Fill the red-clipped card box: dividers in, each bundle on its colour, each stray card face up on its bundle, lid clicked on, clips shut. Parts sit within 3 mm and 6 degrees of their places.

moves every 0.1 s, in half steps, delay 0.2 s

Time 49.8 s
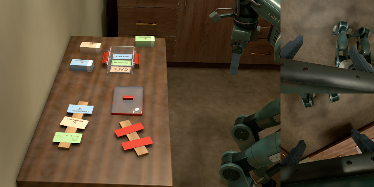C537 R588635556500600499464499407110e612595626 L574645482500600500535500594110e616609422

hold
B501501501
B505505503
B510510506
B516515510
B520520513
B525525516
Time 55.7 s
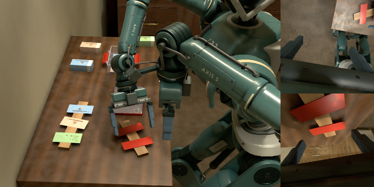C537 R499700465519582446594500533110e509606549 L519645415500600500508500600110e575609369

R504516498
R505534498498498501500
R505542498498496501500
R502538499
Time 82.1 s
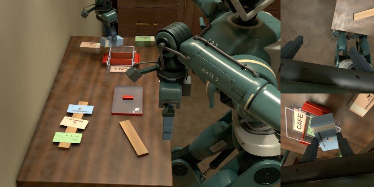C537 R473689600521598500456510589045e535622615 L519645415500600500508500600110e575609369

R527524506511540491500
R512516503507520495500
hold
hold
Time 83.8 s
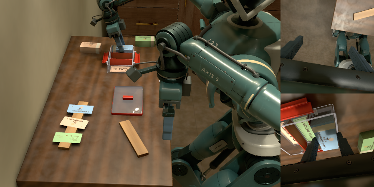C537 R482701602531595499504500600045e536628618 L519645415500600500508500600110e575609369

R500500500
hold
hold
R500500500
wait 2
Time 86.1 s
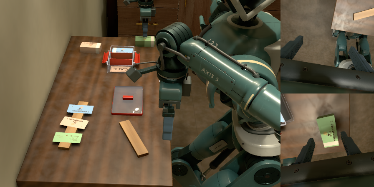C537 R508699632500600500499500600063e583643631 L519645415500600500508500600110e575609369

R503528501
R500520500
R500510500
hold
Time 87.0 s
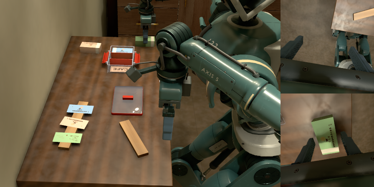C537 R508706633501600501500499600058e583643631 L519645415500600500508500600110e575609369

hold
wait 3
R497480493
R490456482
R475436458
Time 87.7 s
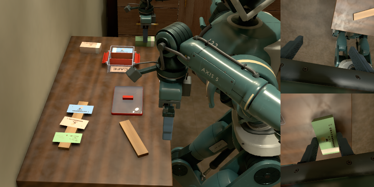C537 R508706633501600501500499600045e583643631 L519645415500600500508500600110e575609369

R463430435500502500500
R452446414
R446470401500502500500e426456491
R443490394499504498500
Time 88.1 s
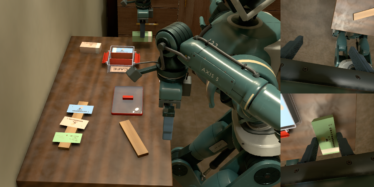C537 R503695625500600501500499600045e578641631 L519645415500600500508500600110e575609369

R441496395
R446504401
R452506414498502501500
R464512437
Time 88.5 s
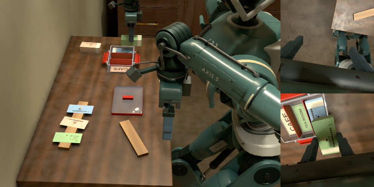C537 R491691603501600501502499600045e561632629 L519645415500600500508500600110e575609369

R476514460
R489510481
hold
hold
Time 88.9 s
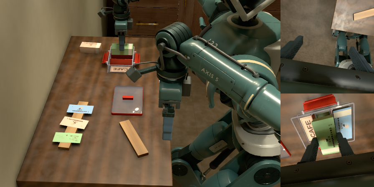C537 R482693589501600500503500600045e548628624 L519645415500600500508500600110e575609369

hold
hold
R499514503502500499500
R500530504
R500536504
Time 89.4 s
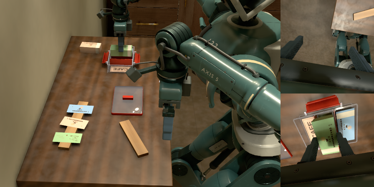C537 R482694589500600500503500600045e548628624 L519645415500600500508500600110e575609369

R499530503502500499500
R500524500e491498495
R500518500
hold
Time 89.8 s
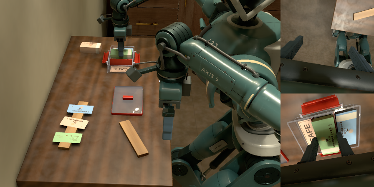C537 R481700589501600501503499600045e546630624 L519645415500600500508500600110e575609369

R500502500
hold
hold
R500500500500500500509
hold
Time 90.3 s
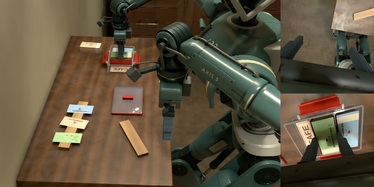C537 R481703589501600502503498600045e545630623 L519645415500600500508500600110e575609369

hold
hold
hold
hold
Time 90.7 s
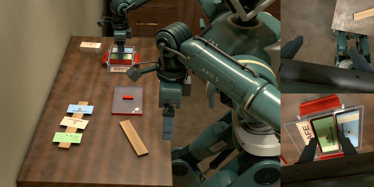C537 R481703589501600502503498600054e545630623 L519645415500600500508500600110e575609369

R490482507500500500509
R476468519500502500500
R446468541500504500500
R417482560498506501500
R399490573498506501500
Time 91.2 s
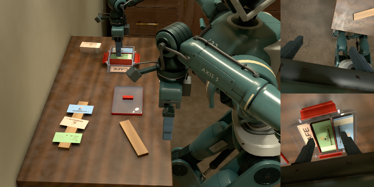C537 R478698592501600501504498600063e545629623 L519645415500600500508500600110e575609369

R398496575499506503500
R404496570499506503500
R414498564501506502500
R434498549501504502500
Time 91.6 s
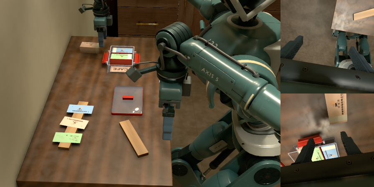C537 R459696607501600500508500600063e534629617 L519645415500600500508500600110e575609369

R454500535
R476500519501502502500
R492500506
hold
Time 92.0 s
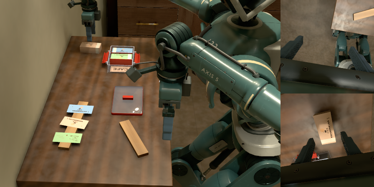C537 R447696616501600499511501599063e522633607 L519645415500600500508500600110e575609369

hold
R499518498503500501500
R499534494
R499542492
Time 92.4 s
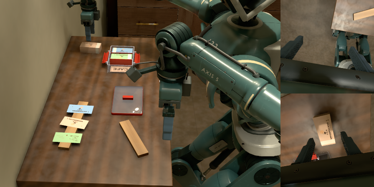C537 R446696617500600499512501599063e521634606 L519645415500600500508500600110e575609369

R498536495
R501530497
R500520500
R500512500
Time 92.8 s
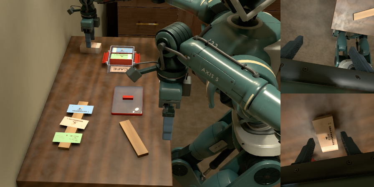C537 R446704615500600500512500599063e520637605 L519645415500600500508500600110e575609369

hold
hold
hold
R500500500502500499479
hold
